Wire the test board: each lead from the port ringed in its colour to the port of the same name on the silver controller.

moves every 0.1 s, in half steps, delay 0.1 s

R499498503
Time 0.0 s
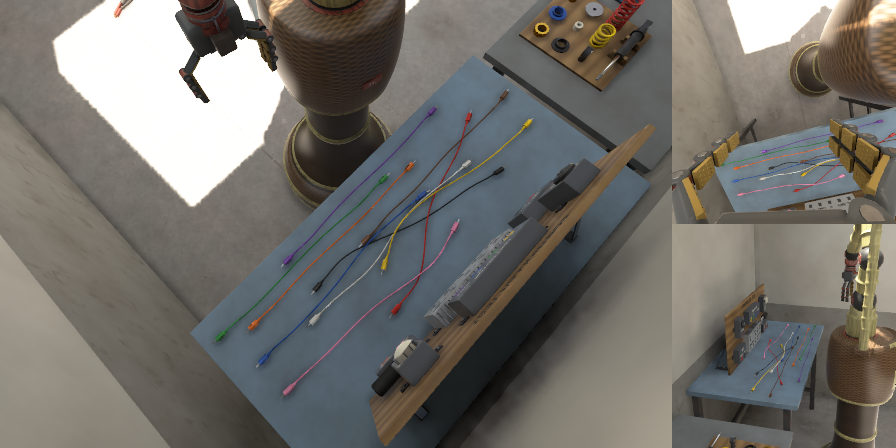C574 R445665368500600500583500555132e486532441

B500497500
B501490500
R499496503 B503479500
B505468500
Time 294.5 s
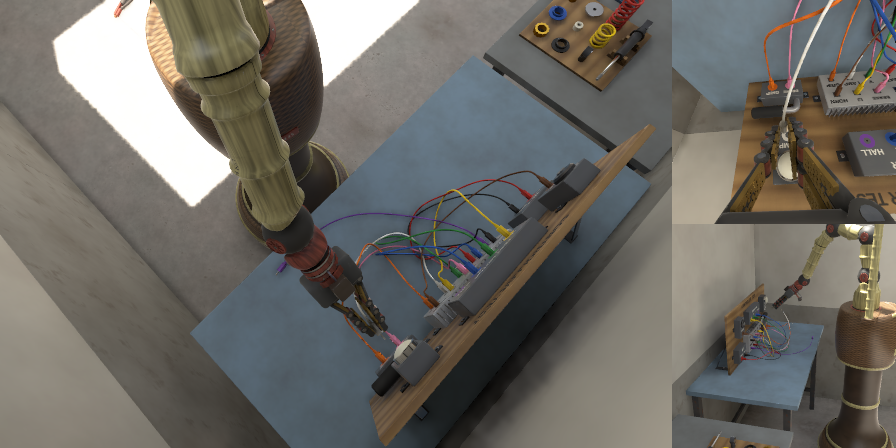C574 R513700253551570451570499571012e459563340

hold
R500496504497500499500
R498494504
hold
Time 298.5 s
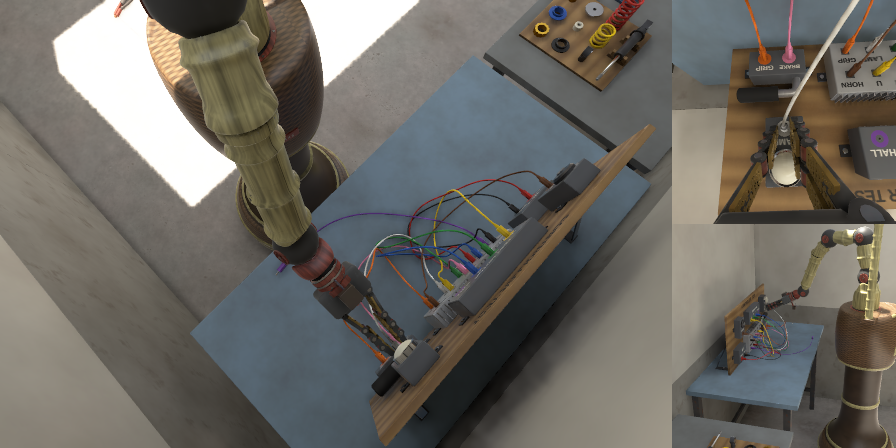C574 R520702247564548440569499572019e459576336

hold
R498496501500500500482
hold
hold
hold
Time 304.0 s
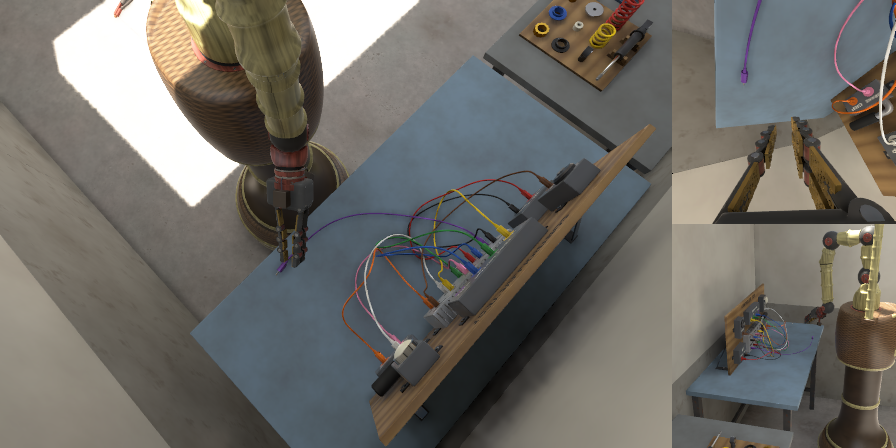C574 R464727296493561421591472470024e469580349

R455580518508538486500
R463582504508534486500
R474574492504526488500
R484554489503516493500e507548465
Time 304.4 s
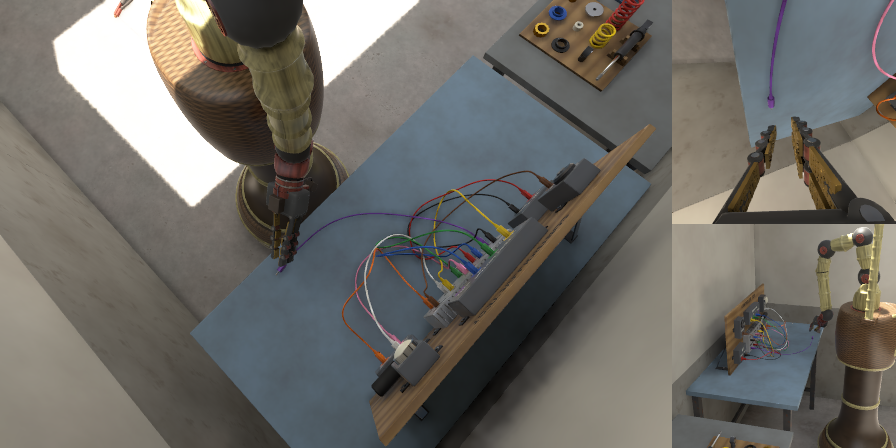C574 R457741297482565426580467451024e472590344

R492526495e506524475
Re503504489
hold
hold
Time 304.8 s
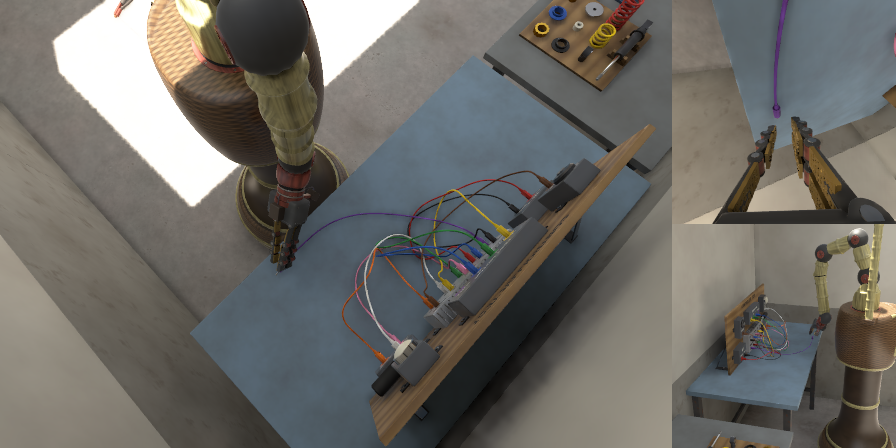C574 R456747296479566428577466446024e473596340

hold
hold
R498514501500502500500
R498528501
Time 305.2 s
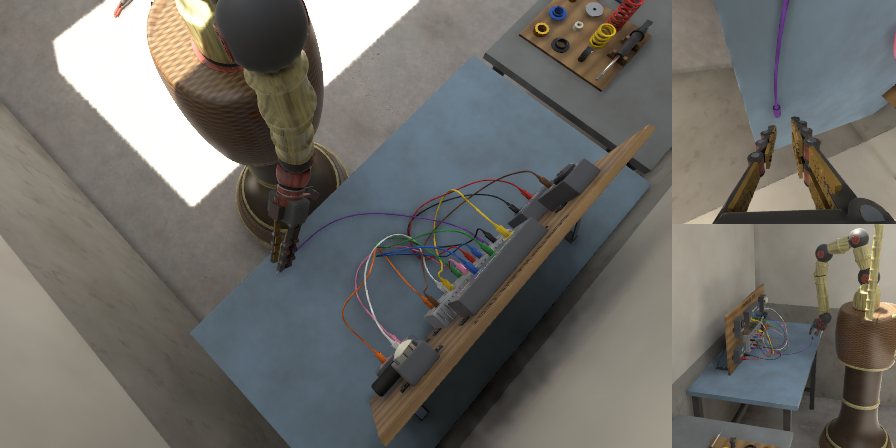C574 R456748296479566428577466446024e473597340

R498534501
R500526500
R499518503
R498512504501500497476
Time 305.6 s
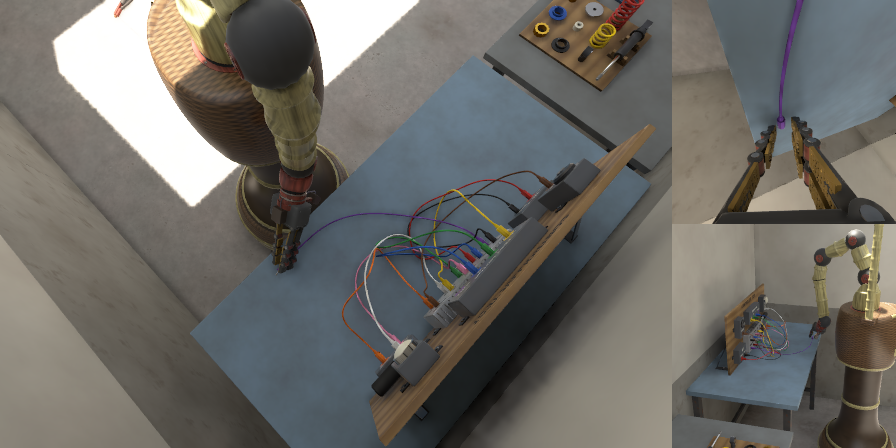C574 R456754296478566428577466446024e474604339

R498508501
R497506499500500500500
hold
R501506497
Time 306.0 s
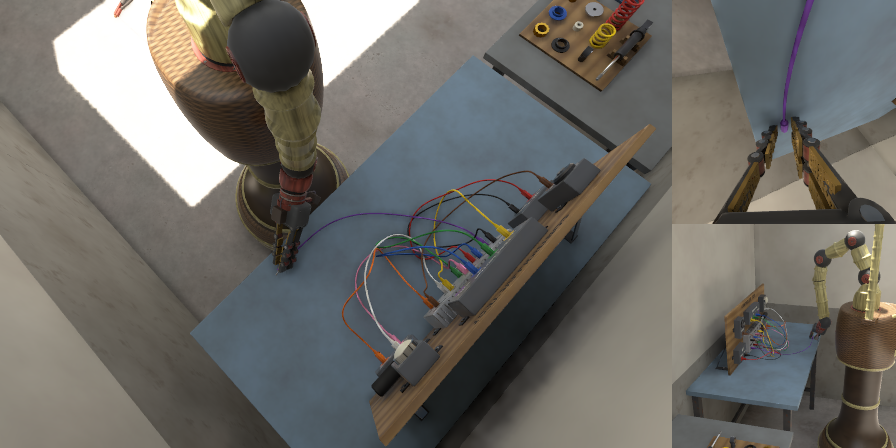C574 R455755296478566428577466445019e474605338

R501504497501500497500
hold
hold
R500498500
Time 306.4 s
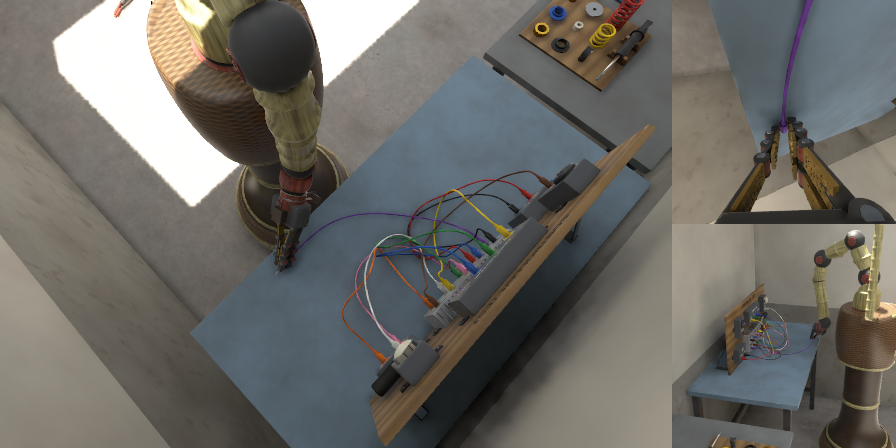C574 R456755296479566428576465445012e474605338

R502480503503496501500
R507454508501490502500
R518424510502478503500
R528410511503468505500
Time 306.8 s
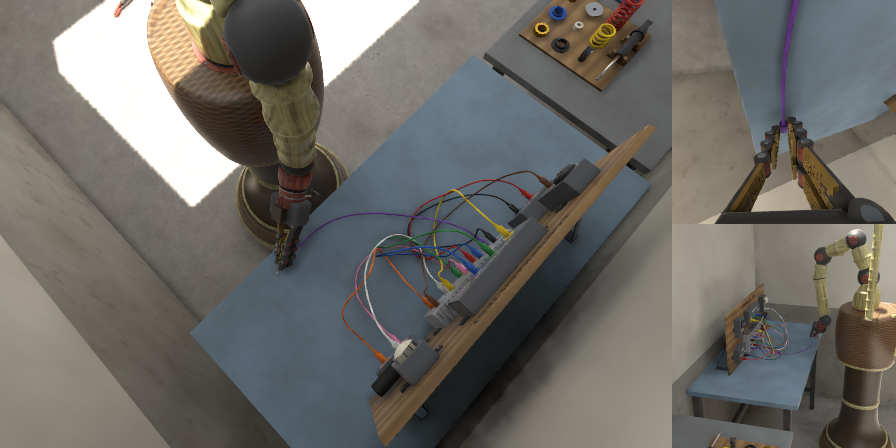C574 R457750297481567428579467449012e473601339

R546408503502462508500
R558414495503462510500
R570420488503462510500
R575424485502460508500
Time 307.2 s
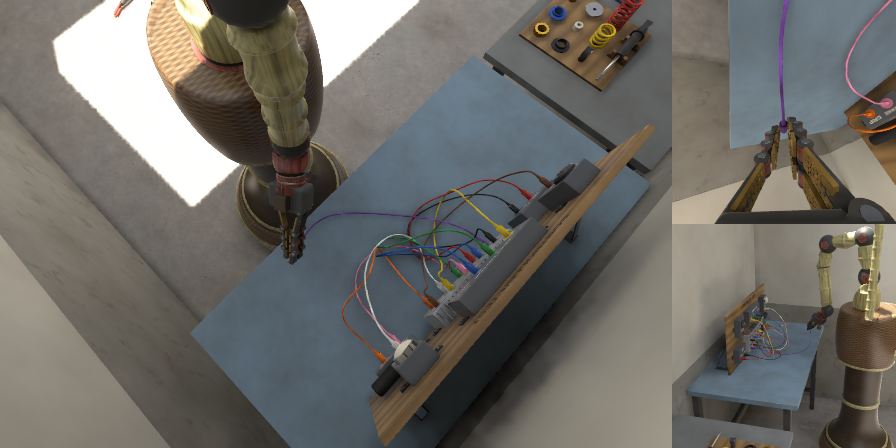C574 R469730297498568427592474472012e470579346

R578426486501460509500
R580426485501460509500
R581428486501460509500
R582430485501458509500
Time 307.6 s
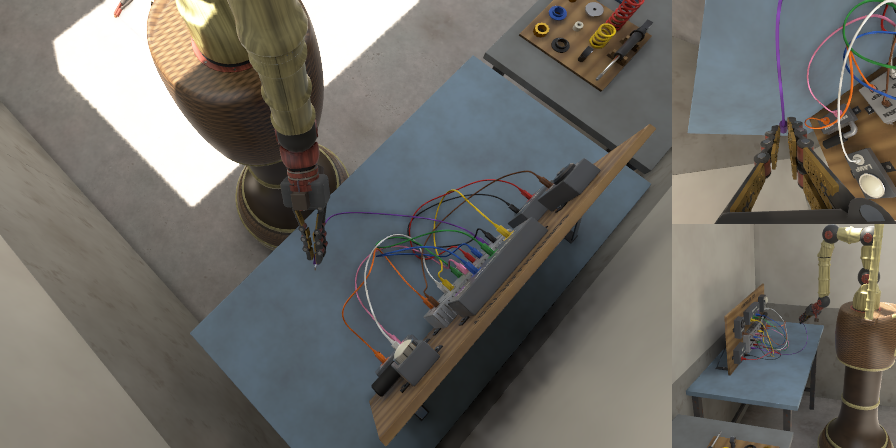C574 R485716294513569429598480498012e469564353

R584432484498458508500
R586432483498460508500
R587436485498460508500
R588438484498460508500
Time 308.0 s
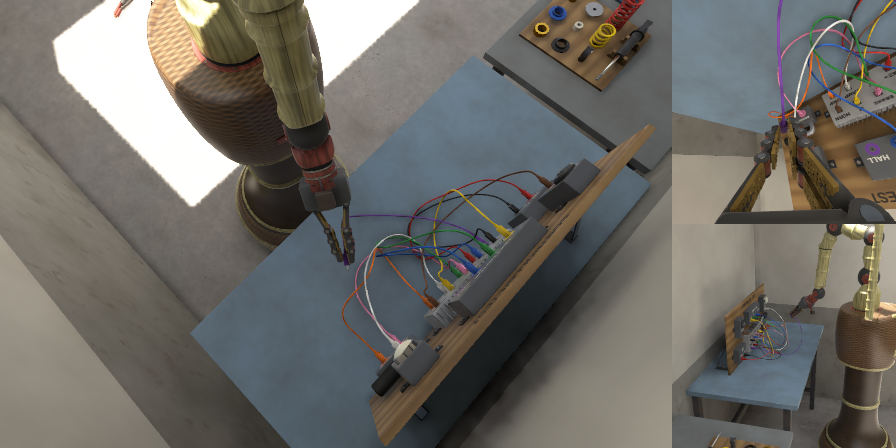C574 R502704291527570434596487525012e468554359

R588440484497458507500
R590442483497458507500
R594448481497460507500
R596458477495460508500
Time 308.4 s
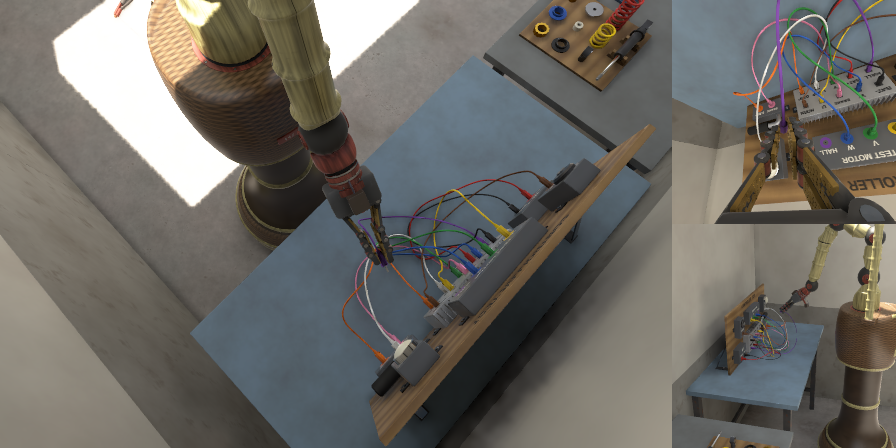C574 R518694289539570440587492548012e467549362

R597478471494460506500
R595498468494462506500
R585514470497472502500
R566518474498484501500
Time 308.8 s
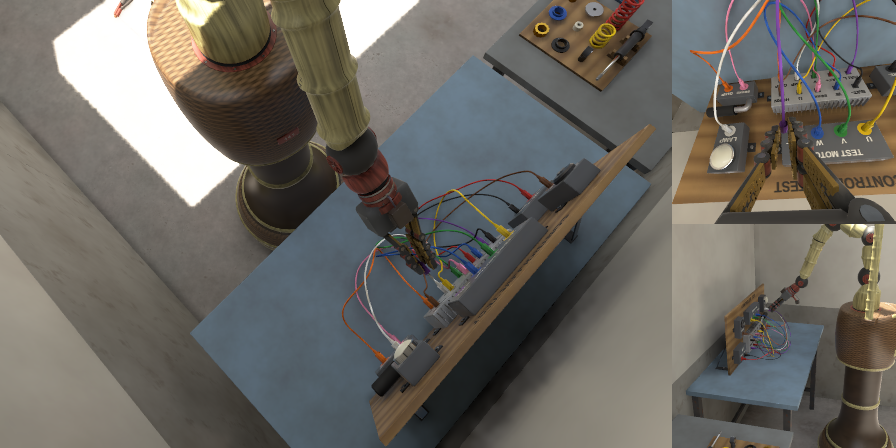C574 R537692283549571449573499569012e471549359

R537512487
hold
hold
R494496501499500498500
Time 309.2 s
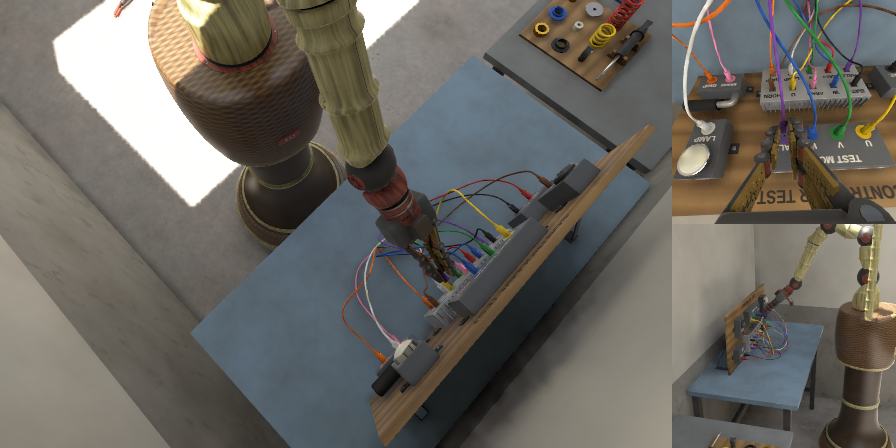C574 R544694281551570451570499572012e475553355

R497498499
hold
hold
R506498491
